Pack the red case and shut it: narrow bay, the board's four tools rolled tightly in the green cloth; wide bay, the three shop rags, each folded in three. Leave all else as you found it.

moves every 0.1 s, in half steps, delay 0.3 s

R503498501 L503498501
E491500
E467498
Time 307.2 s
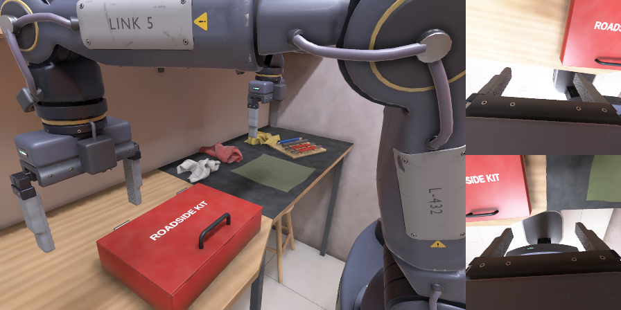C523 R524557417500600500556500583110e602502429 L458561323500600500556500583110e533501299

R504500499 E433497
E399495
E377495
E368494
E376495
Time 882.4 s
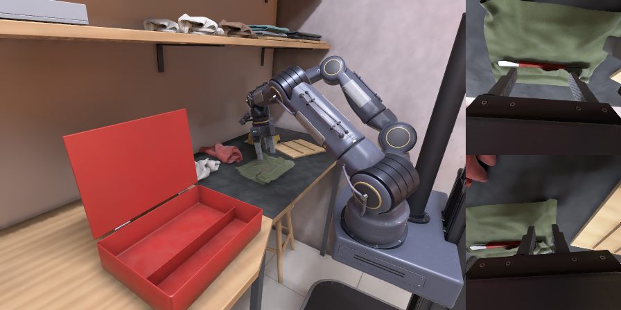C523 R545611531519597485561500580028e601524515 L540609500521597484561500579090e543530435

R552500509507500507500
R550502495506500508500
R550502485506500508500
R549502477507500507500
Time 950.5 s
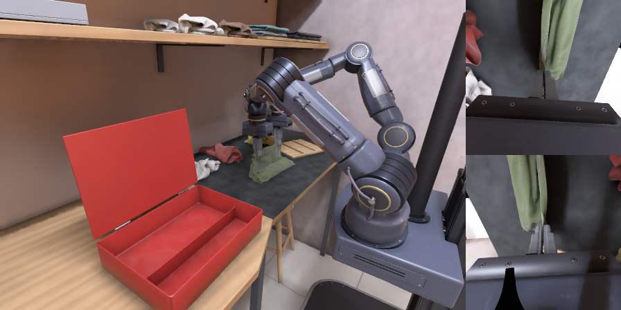C523 R554601516505600496424506564002e621512515 L529603487505600496577494436002e532525415

hold
hold
hold
hold
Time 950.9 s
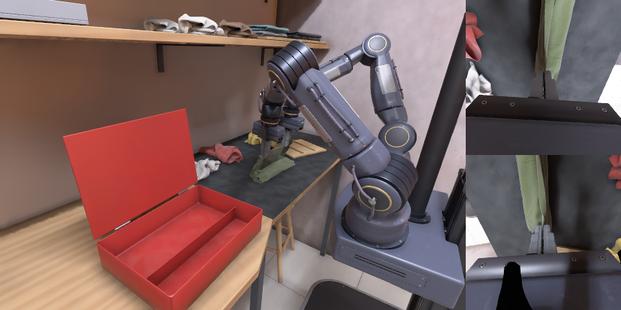C523 R560601511493600505424491564002e632504510 L535603482493600506576509436002e536516406

hold
R502498496504500502500 L503498498501500502500
R509504492509500511500 L509504492507500510500
R519510485517500518500 L517508486515500519500
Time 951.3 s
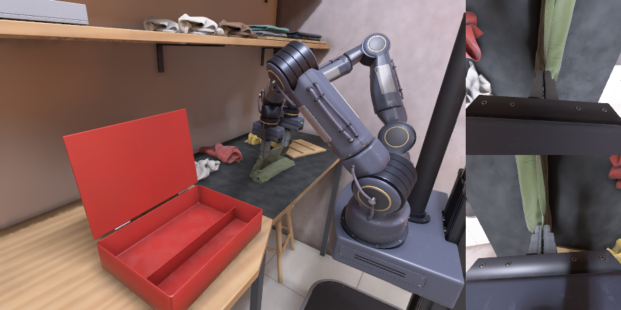C523 R559601511494600505424492564002e632504510 L534603483494600506576509436002e536516406

R525514480519500521500 L522510483519500521500
R524516479519500521500 L524514482519500521500
R522520483516500520500 L519518482516500520500
R520522484515500519500 L518520483516500520500
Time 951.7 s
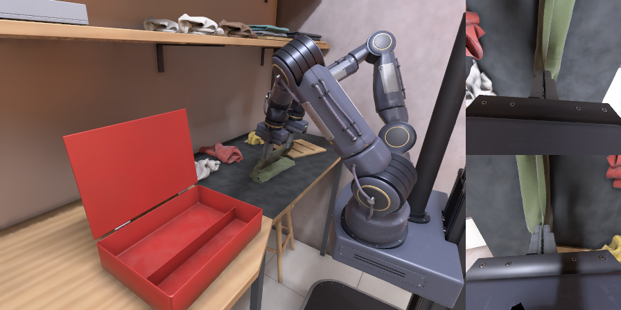C523 R562602509485598513425480563002e635502507 L536604481485598512575519437002e539513404

R518524483514500517500 L515522487514500517500
R516526484513500515500 L515524487514500514500
R512528489511500512500 L511524491511500512500
R509528492508500509500 L507522493508500509500
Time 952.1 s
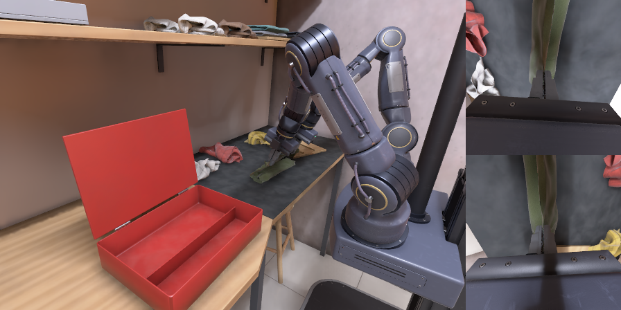C523 R566606506473594523429465561002e639499502 L540607478473593523571536440002e545507402

R507528496507500507500 L504522495506500508500
R502524496506500508500 L504520495504500507500
R503514498 L505512497503500505500
hold
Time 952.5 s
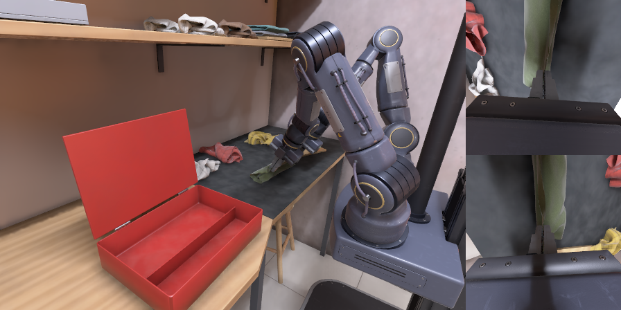C523 R568613504465588530432453557002e635499500 L542613476464588531568547443002e549506405

R502498499
hold
hold
hold
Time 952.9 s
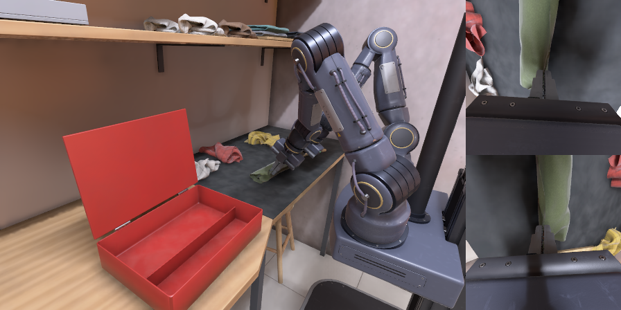C523 R569616504462587532434450556002e632500501 L543616476461586532566550444002e549506407

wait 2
R506502494501500502516 L506504494500500500516
R511506488500500500524 L511508488500500500524
R513506487499500498500 L513508487499502498500
R509504492498500497532 L511504491497500495525
R507502493497500495500 L507502493496500493500
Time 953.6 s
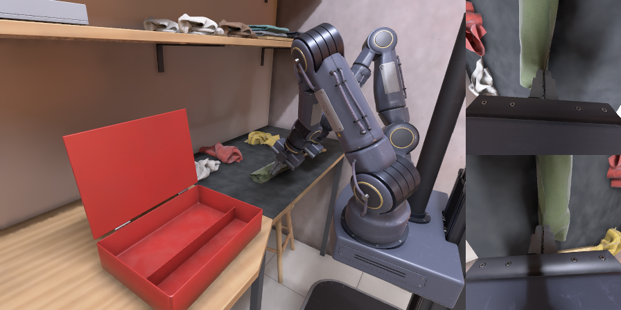C523 R569616504462587532434450556002e631500501 L543616476461587532566550444002e549506407

R508502494494500492500 L508500494496500493500
R505500497487500485500 L506500494488500486500
R502498499483500478500 L504498495481500479500
R499498498480500477500 L504500495480500477500
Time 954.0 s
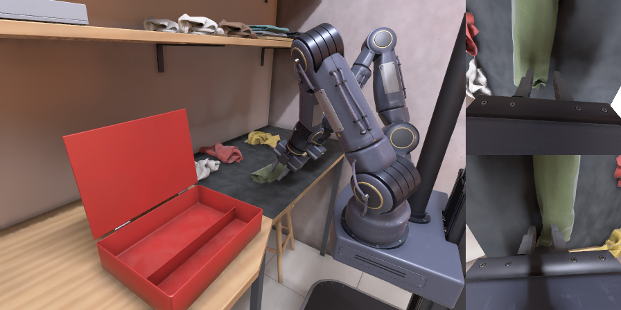C523 R571617502464588531433453557033e631500501 L545617473464588530567547443034e549506407

R502500496482500481500 L507502496483500478497
R505502497486500483500 L507504496485500481497
R504504495487500485496 L505504497488500486500
R502506496489500488500 L503506498491500489500
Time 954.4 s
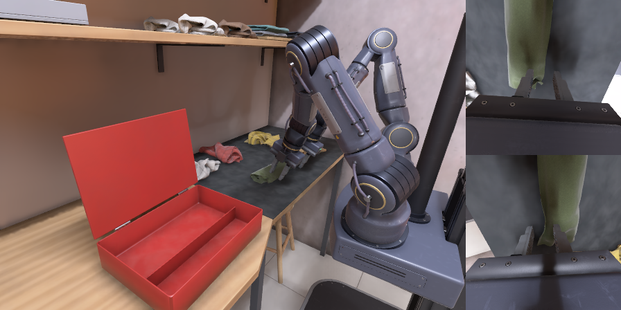C523 R571617501476595521428468561034e632501503 L546617473476595520572532439034e545508405

R503508498492500491495 L502508499492500491495
R502508499494500494500 L500508500494500492500
R500508500495500496500 L500508500496500493500
R500508500497500495500 L499510498497500495500
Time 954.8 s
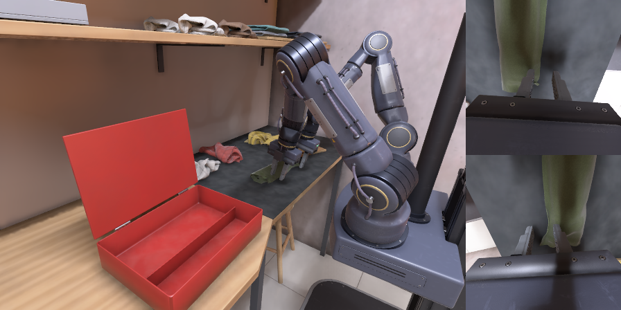C523 R572618501487599511425483564033e631503507 L547618472487598511575518436031e541512406

R502510499496500493497 L502510499497500495497
R502510499496500493500 L500508500495500496500
R500508500497500495500 L500508500495500496500
hold
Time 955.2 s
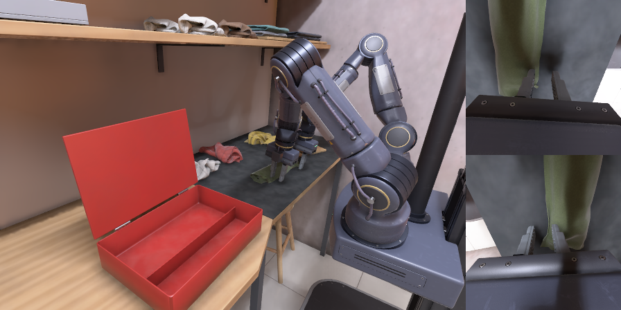C523 R572620501491599508424488564029e629505509 L546620472492599508576511436029e538514407

hold
R502500499
hold
R504498495 L504498495
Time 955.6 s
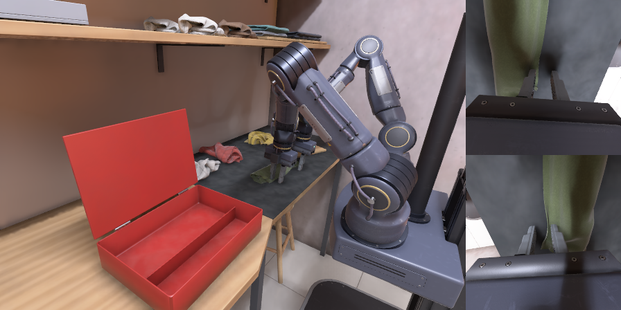C523 R571622501495600505424493565026e627506510 L546622472494600505576507435026e536516409

R507494493 L507494493
R512492492 L509492492
R511490495499500498505 L509488492500500500505
R512480499 L502480489499500498500
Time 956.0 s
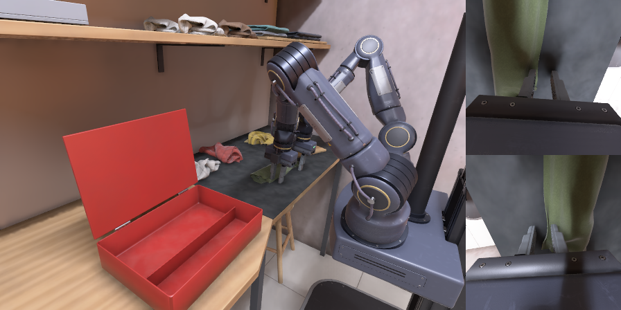C523 R572622501495600505424493565026e627506510 L547622472494600505576507435026e537516409

R510468508499500498509 L496468486498500497509
R511462512497500499500 L490462485
R512460514496500498514 L490460485499500498514
R512460514498500497500 L490462485498500497500
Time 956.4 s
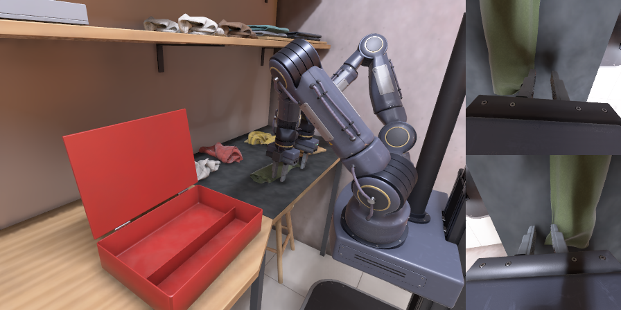C523 R574620500495600505424494565026e630505509 L548620471495600504576507435026e538514406

R511464512 L491464487
R507478507499500498500 L494478492
R504490502 L499490496
hold
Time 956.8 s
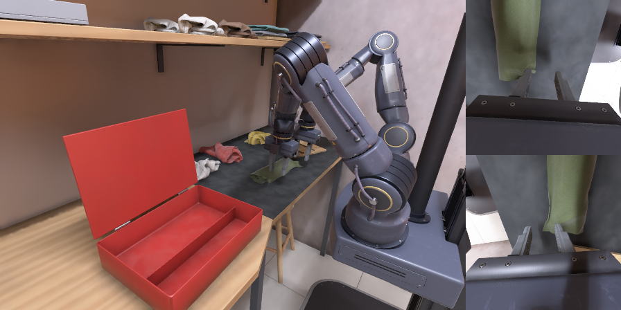C523 R576611503497600503424496565040e638502508 L546612468497600503576504435040e538512400

hold
R494504509500500500516 L486504504499500498512
R485508517499500498532 L471508510499500498524e480520509
R480512523 L463512513497500499500e476524511
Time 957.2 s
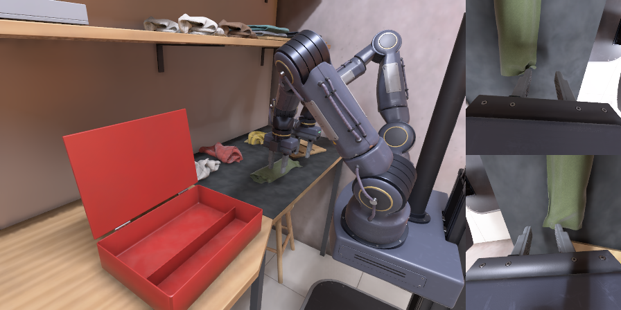C523 R577609504497600502424497565040e640502507 L545609467497600503576504435040e539511398

R480510521499500498540 L463510513497500499536
R482510519499500498529 L465510512499500498500
R482510519499502498531 L465510512499500498527
R483510521499502498500 L465510512499502498500
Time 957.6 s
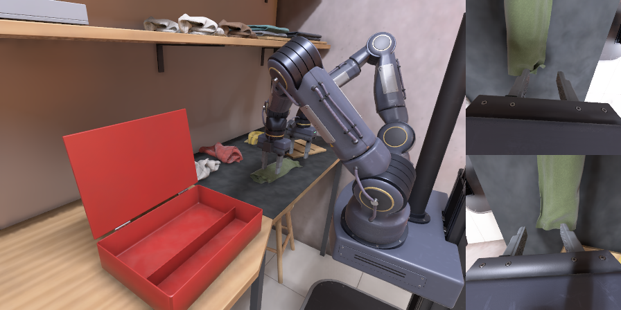C523 R573611508499600501424498565066e637503509 L539611469498600501576502435054e536514399

R485510520 L466508511
R489506512 L477506506
R495500503500500500500
hold
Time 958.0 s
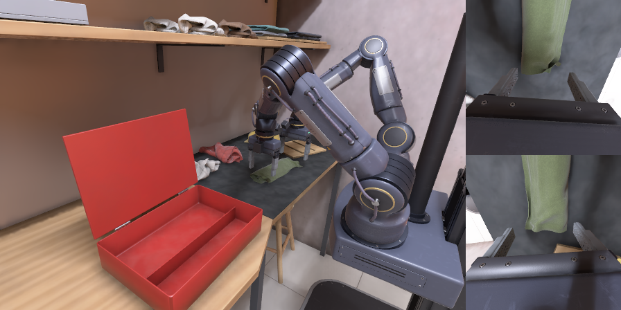C523 R570613513500600500424500565104e632506512 L531613472500600500576500435088e532518402

L502498499
hold
hold
R506502508500500500491 L500510500500500500496
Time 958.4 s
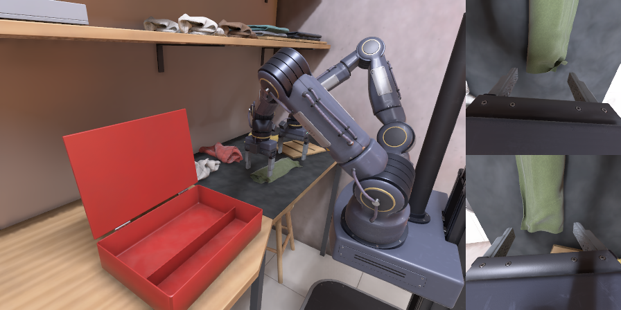C523 R568613514500600500424500565104e631507514 L529614473500600500576500435088e531519402

R509504518500500500481 L500520500500500500492
R510506522 L500526500
R509504520500500500474 L500522500500500500491
R511506519 L500518500
R509508518500500500495 L500516500
R506514513 L502514499
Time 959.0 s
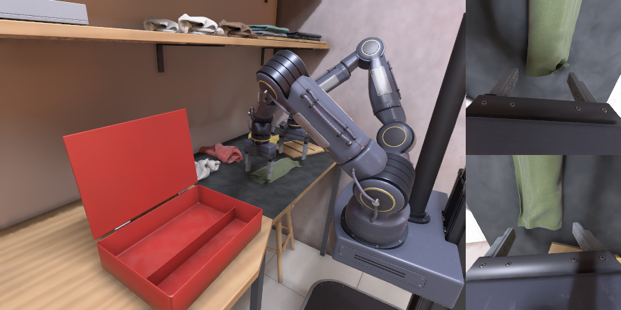C523 R570614517500600500424500565094e632508514 L529617473500600500576500435080e530521404

R504518507 L501512497
R501520502 L501512497
R502522499 L501512497
R502524499
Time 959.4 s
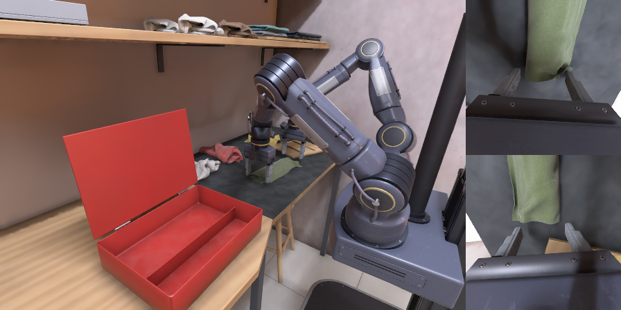C523 R571617521500600500424501565075e632509516 L529621473500600500576500435079e529522405

R499520498501500502497
R497512495
R493506490
R492500488 L502500499
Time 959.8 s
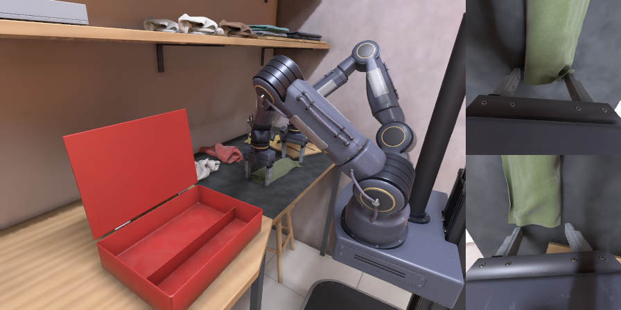C523 R571621521500600500424501565075e630510518 L528623473500600500576500435079e529523406

R491498487
R491498487
R491498487 L502498499
R491498487
